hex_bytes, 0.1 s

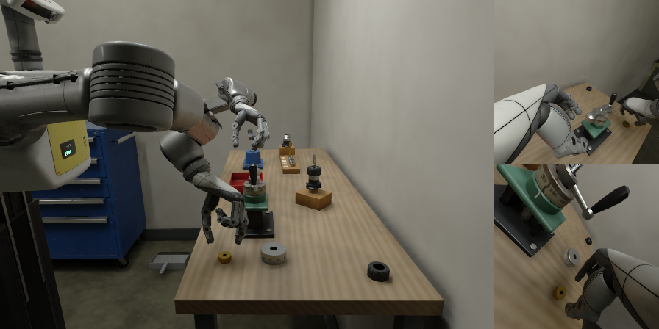R -61 355 650, -5 91 -41, 99 0 -12, 28, tips 14 20 134, 16 81 135, 7 47 80, -11 43 71. L -11 209 952, -25 76 -60, -92 0 39, 45, tips 14 -20 134, 25 -81 135, 6 -81 135, -11 -43 71. Camera 413, -1 28 96, 100 3 0

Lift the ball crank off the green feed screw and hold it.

7E68017C98158C87F6BA180080080080080080080080080080080080080580080280080080091D800800800800800800800800800800800800
